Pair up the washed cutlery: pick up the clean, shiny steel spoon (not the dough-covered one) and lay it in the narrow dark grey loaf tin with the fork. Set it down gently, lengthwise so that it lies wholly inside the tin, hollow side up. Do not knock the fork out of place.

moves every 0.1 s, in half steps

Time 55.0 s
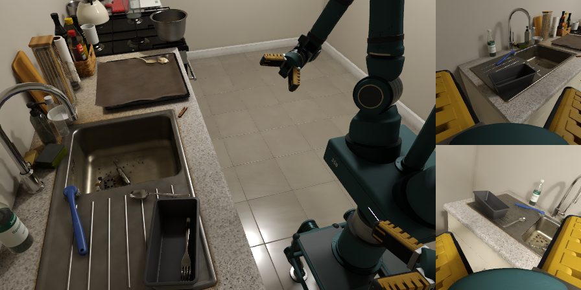C542 R546623464434507425430458558087e612545480 L559614309410507543543521588087e645546323

R500500500500500500460
R488502492504500498460
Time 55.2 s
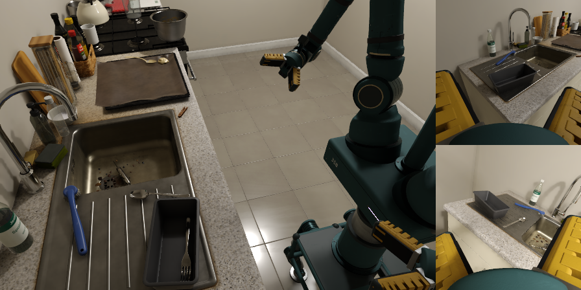C542 R546623464434507425430458558087e612545480 L559614309410507543543521588087e645546323

R471508482508498494460
R452512468515498489500
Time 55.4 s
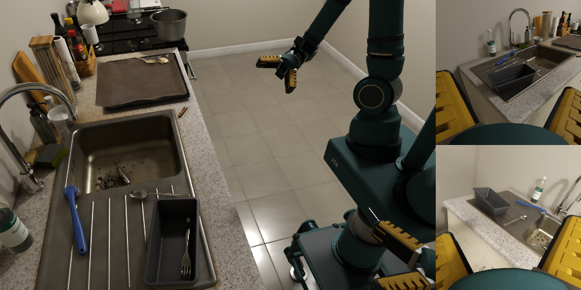C542 R541624461435512425428457555087e612545480 L560614309410507543543521588087e645546323

R438516461518500486500
R428520454519504483500
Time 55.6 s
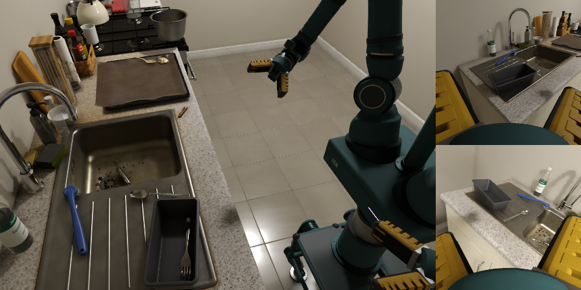C542 R534626456436521426426458552082e610545480 L559614309410507543543521588087e645546323

R422522451520506481500
R419524448519508479472
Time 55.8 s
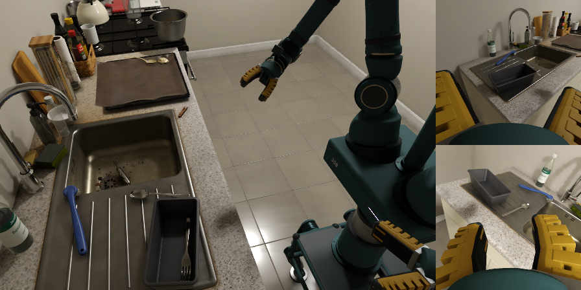C542 R525629451437531429424460550049e607546481 L560614309410507543543521588087e645546323

R416526447518512477500
R416526447516516476500
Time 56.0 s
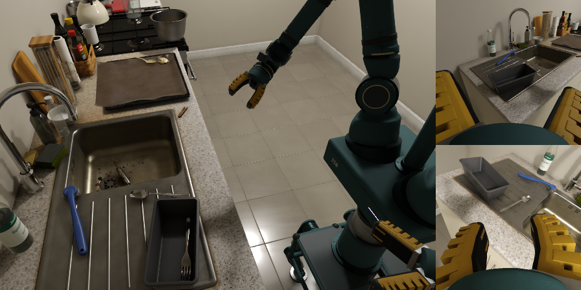C542 R515632445437541434422464552047e602547482 L559614309410507543543521588087e645546323

R419526448514518477500
R419526448513522475500
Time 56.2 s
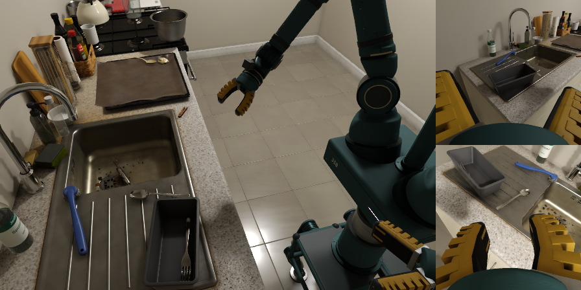C542 R506635439437550441423468555047e596549482 L560614309410507543543521588087e645546323

R420528449511524474500
R423528452509524476500
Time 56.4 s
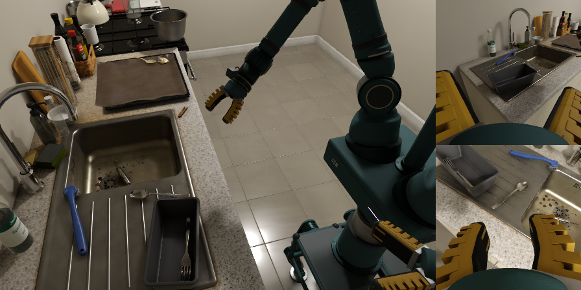C542 R500637435437557447424472559047e588552482 L559614309410507543543521588087e645546323

R427526455509526476500
R433524459508528477500
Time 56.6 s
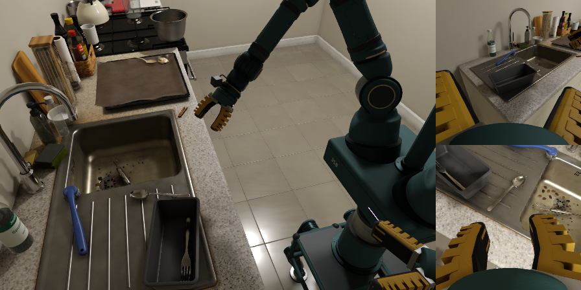C542 R490641428438566456429478567047e580555481 L559614309410507543543521588087e645546323

R434526458506528478500
R438524461506528478500e441520443
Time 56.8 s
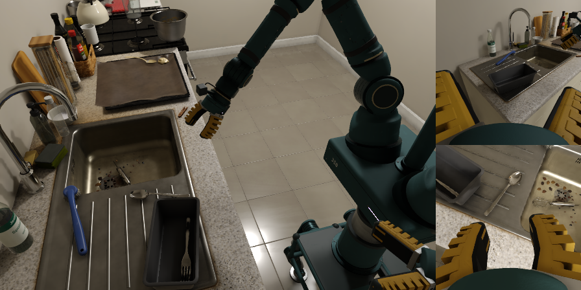C542 R483644424440571464435483574047e573557476 L559614309410507543543521588087e645546323

R440524467504530479500e443522444
R445522467503530481500e445526447
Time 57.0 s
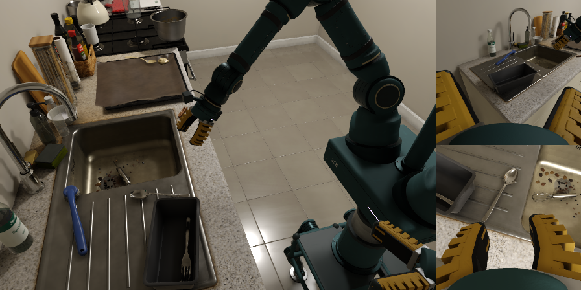C542 R476647420443577471442487580047e566560470 L559614309410507543543521588087e645546323

R445524467503532481500
R446526466503532481500
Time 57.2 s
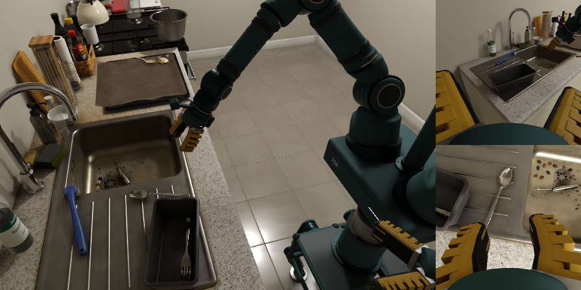C542 R470649416445581479451490587047e560564464 L559614309410507543543521588087e645546323

R450526469502532484500
R452526470500532485500
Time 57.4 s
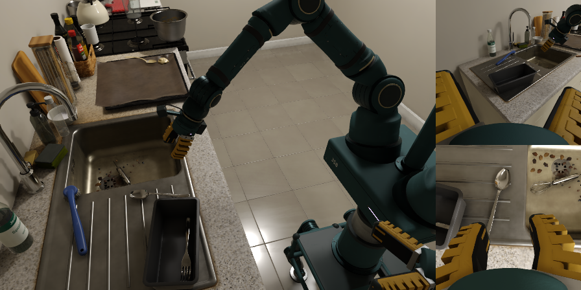C542 R465652413449584485461492592047e554568459 L559614309410507543543521588087e645546323

R455524471500532485500
R456526473499532487500
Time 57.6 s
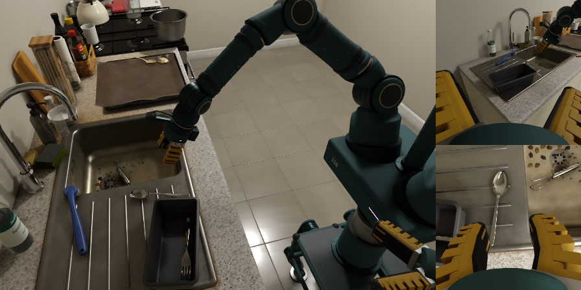C542 R460655410452587491473495596047e549573454 L559614309410507543543521588087e645546323

R455526471497532488500
R459526474496532491500
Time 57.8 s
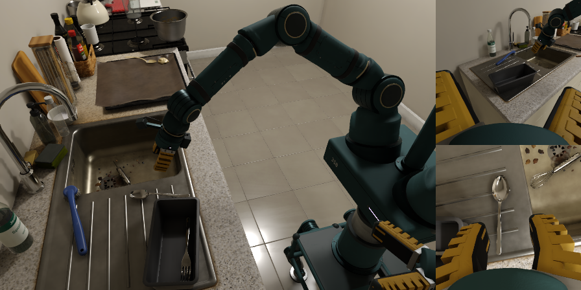C542 R455658407456589496484497599047e545579448 L559614309410507543543521588087e645546323

R465524478497530493500
R471522482498524496500
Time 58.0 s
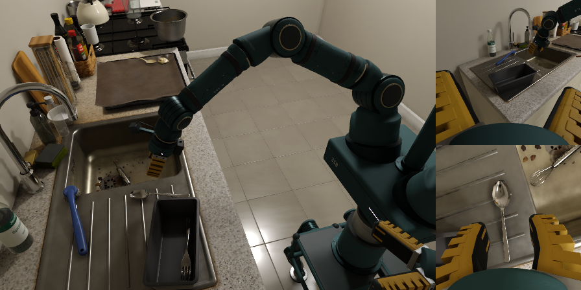C542 R451661404458591499495498600047e542584444 L559614309410507543543521588087e645546323

R476516484497518499500
R485512491496512500500
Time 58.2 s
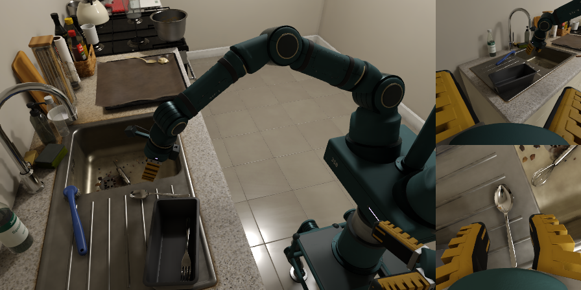C542 R449662403458591501501500600047e540588440 L559614309410507543543521588087e645546323

R495504498498504501500
hold
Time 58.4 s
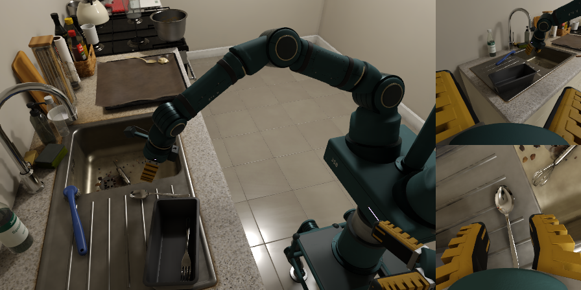C542 R449662403458591501502500600047e539589440 L559614309410507543543521588087e645546323

hold
R501504497500500500477
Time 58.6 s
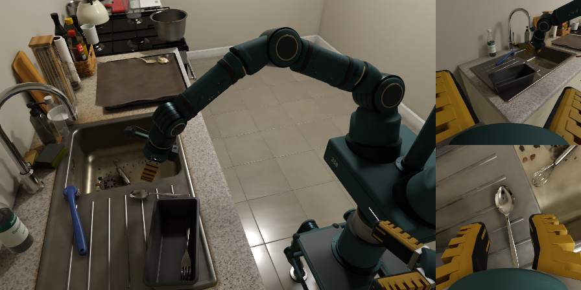C542 R449662403458591501502500600047e539589440 L559614309410507543543521588087e645546323

R509518496499500498500
R518534492500500496500
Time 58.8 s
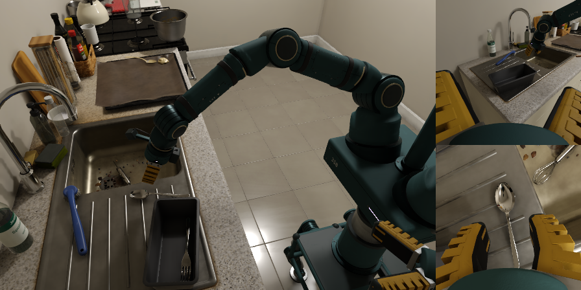C542 R450665402459591501502500600041e539589440 L559614309410507543543521588087e645546323

R520552491501498491500
R517564493500498489500
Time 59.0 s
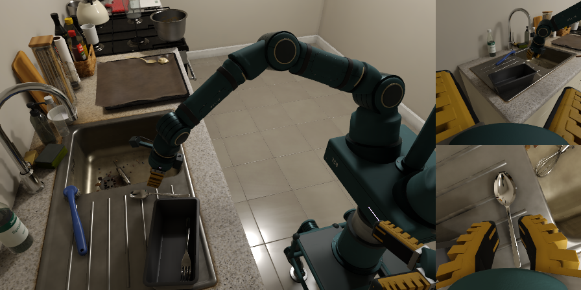C542 R452671401462593501501500600025e538591439 L560614309410507543543521588087e645546323

R510566498501498491500
R506560498499500494500
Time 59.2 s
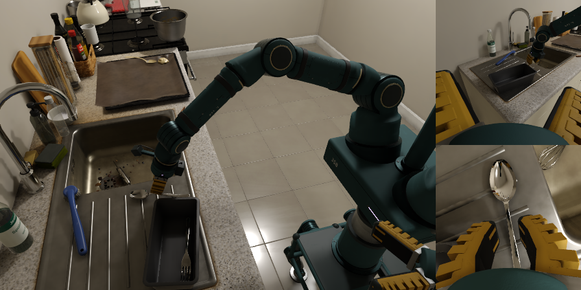C542 R453677401465594501501500600025e537595439 L559614309410507543543521588087e645546323

R502542499e493522490
R500528500500500500500
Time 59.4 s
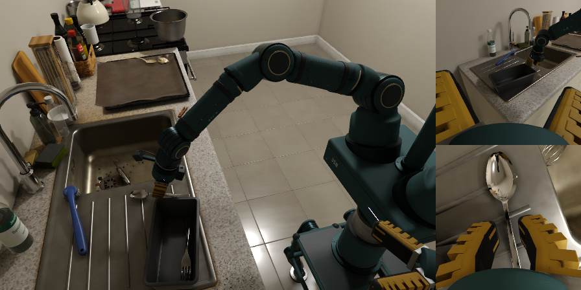C542 R453683401466594500501500600025e536598438 L559615309410507543543521588087e645546323

R502514499
R500504500
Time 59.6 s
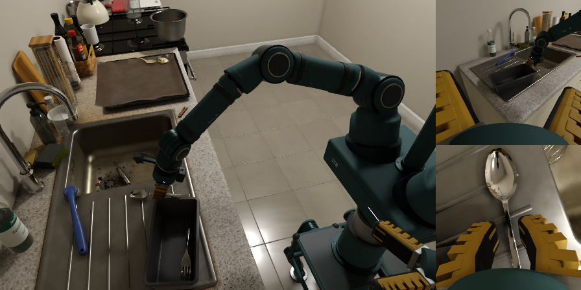C542 R453684401466594500501500600025e536599437 L559614309410507543543521588087e645547323

hold
hold
R500514500500498500500
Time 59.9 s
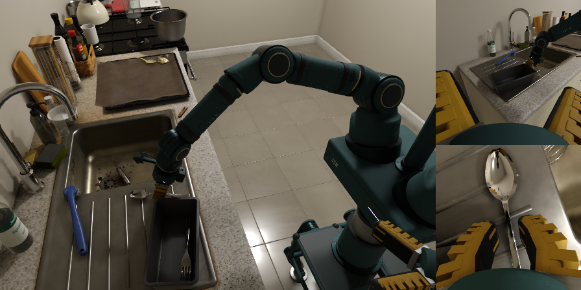C542 R453684401466594500501500600025e536599437 L559614309410507543543521588087e645547323

R500530500500496500500
R500530500500496500500
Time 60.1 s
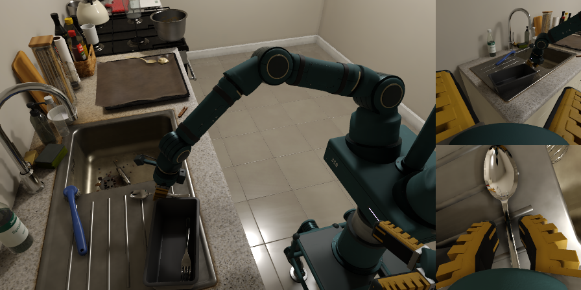C542 R453687401466594500500500600025e535601437 L560614309410507543543521588087e645547323

R499520498
R500510500
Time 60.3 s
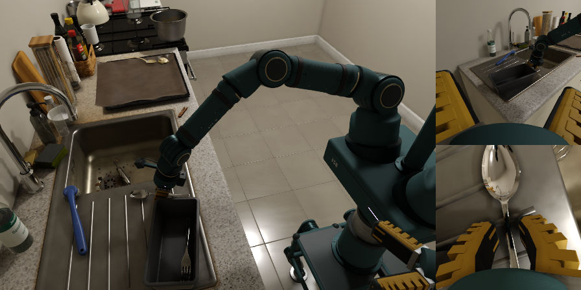C542 R453690401466594500499500600025e534602437 L559614309410507543543521588087e645547323

hold
hold
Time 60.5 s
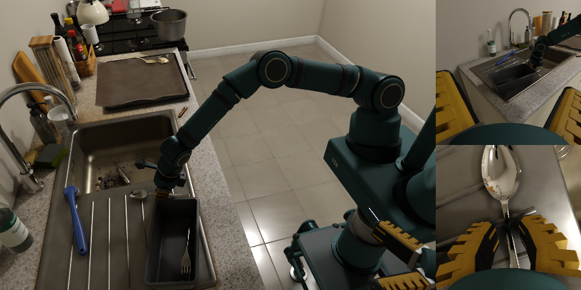C542 R453690401465594500499500600025e534603437 L560614309410507543543521588087e645547323

R500502500500500500490
R500502500500500500490
R500502500500500500490
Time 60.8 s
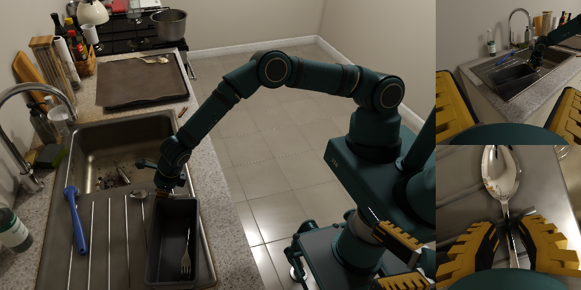C542 R453690401465594499499500600025e534602437 L559614309410507543543521588087e645547323

hold
hold
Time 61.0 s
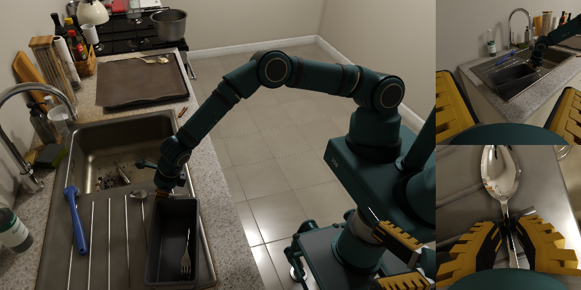C542 R453690401465594499499500600018e534602437 L560614309410507543543521588087e645547323

R500502500500500500481
hold
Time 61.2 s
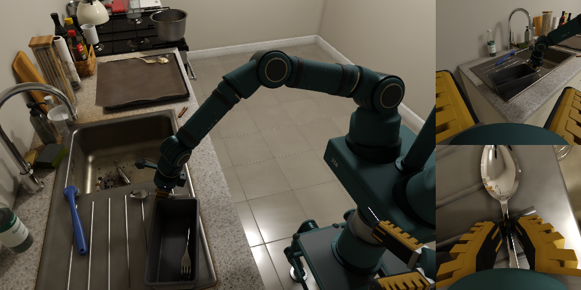C542 R453690401465594500499500600018e534602437 L559614309410507543543521588087e645547323

hold
hold
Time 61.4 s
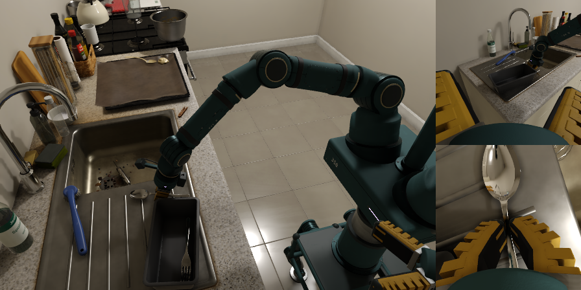C542 R453690401465594500499500600005e534602437 L560614309410507543543521588087e645547323

hold
hold
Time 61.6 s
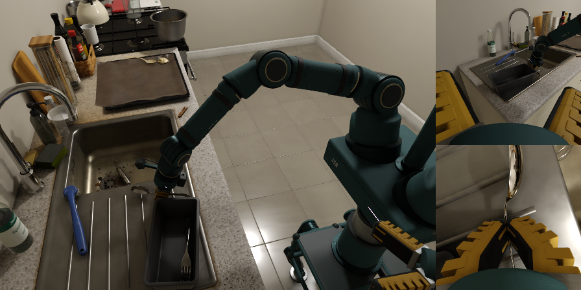C542 R453690401465594500499500600000e534602437 L559614309410507543543521588087e645547323

hold
R498502501500500500518
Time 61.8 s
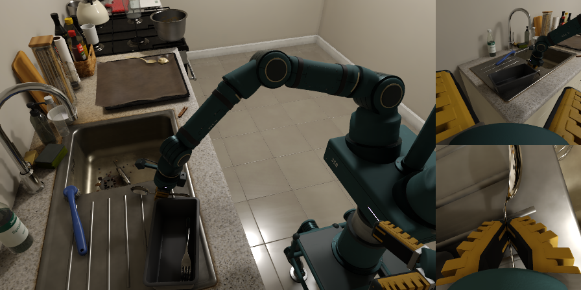C542 R453690401466594500499500600000e534602437 L560614309410507543543521588087e645547323

R498500501
hold
hold
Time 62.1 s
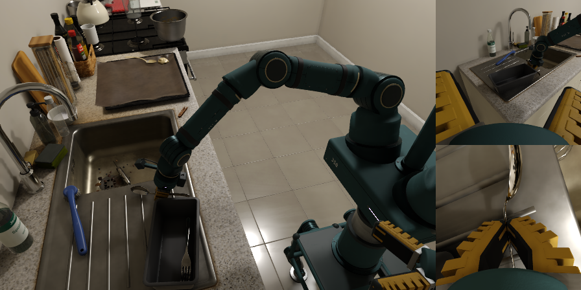C542 R453690401466594500499500600000e534603437 L560614309410507543543521588087e645547323

hold
hold
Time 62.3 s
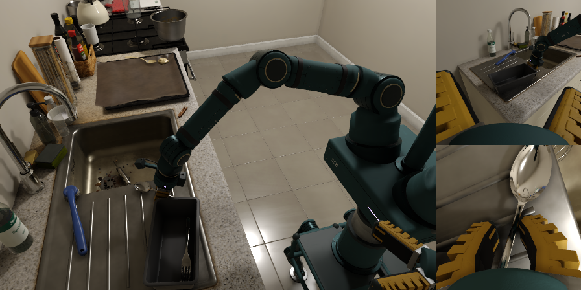C542 R453690401466594500499500600026e534603437 L559614309410507543543521588087e645547323

hold
R500498500
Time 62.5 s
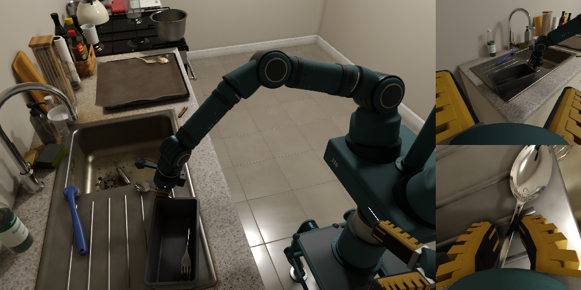C542 R453690401465594500499500600026e534603437 L559614309410507543543521588087e645547323

R500496500
R500488500
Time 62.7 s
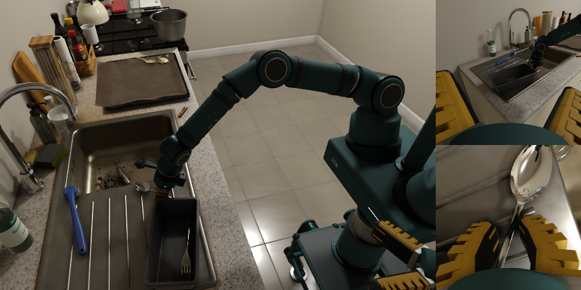C542 R453690401465594500499500600026e534602437 L559614309410507543543521588087e645547323

R502480499
R499476498
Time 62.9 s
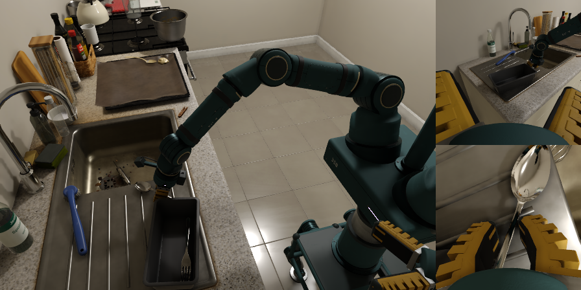C542 R453688401465594500499500600026e535601437 L559614309410507543543521588087e645547323

R499478498
R500488500
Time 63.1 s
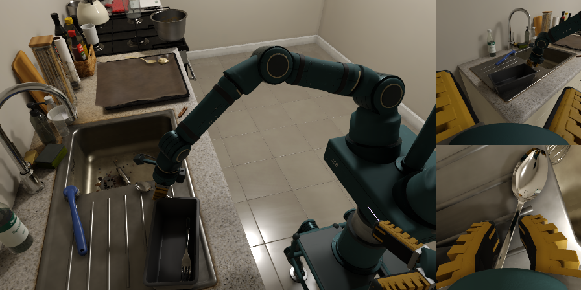C542 R453685401465594500499500600026e535600438 L559614309410507543543521588087e645547323

R500496500
hold
hold
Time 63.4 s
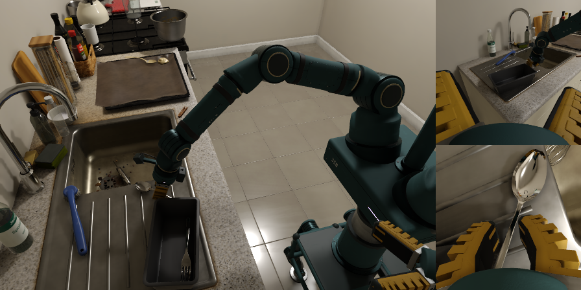C542 R453684401465594500499500600026e535599438 L559614309410507543543521588087e645547323

R500500500500510500500
R501500502500522500500
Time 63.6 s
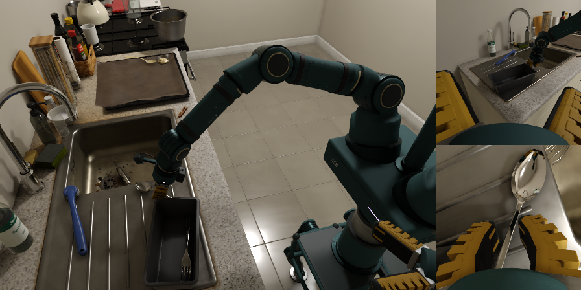C542 R453684401465594501502500600026e535599437 L559614309410507543543521588087e645547323

R501500502500532500500
R499500503500536500500
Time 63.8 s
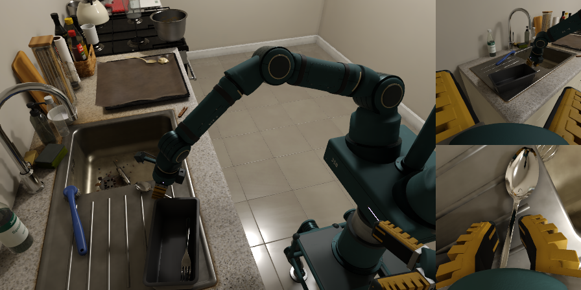C542 R453684401466594505514500599026e536599435 L559614309410507543543521588087e645547323

R498500501500536500500
R499500503500536500500
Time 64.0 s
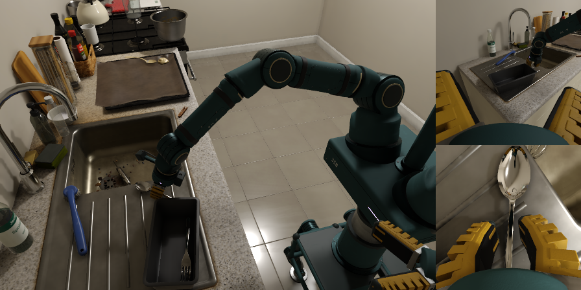C542 R453684401467594509527500596026e536600432 L559614309410507543543521588087e645547323

R501500502500530500500
R500500500500522500500
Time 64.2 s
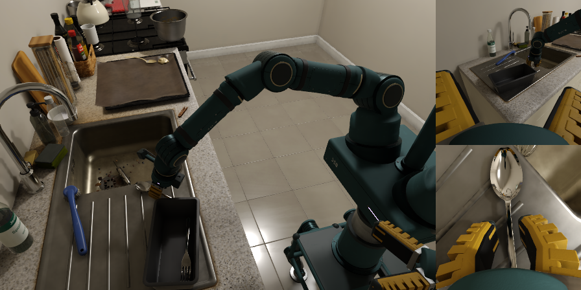C542 R453684401468594513539501592026e536601430 L559614309410507543543521588087e645547323

R501500502502512499500
R500500500500504500500
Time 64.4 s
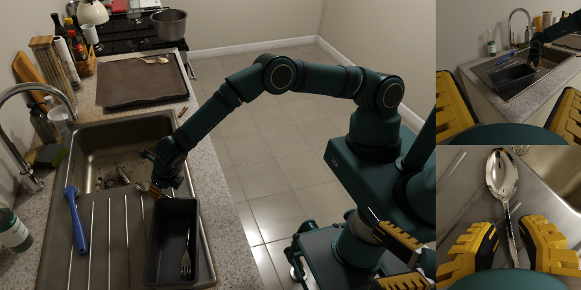C542 R453684402469594515543500590026e536602429 L559614309410507543543521588087e645547323

hold
hold
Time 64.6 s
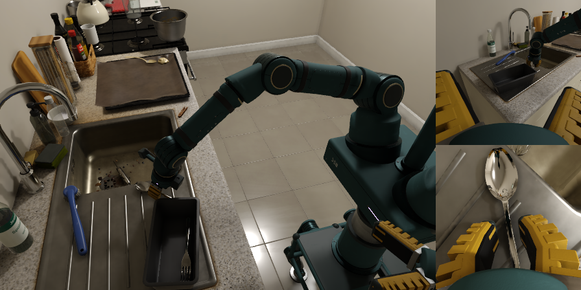C542 R453684401469594515544500590026e536602429 L559614309410507543543521588087e645547323

R500514500
R500530500
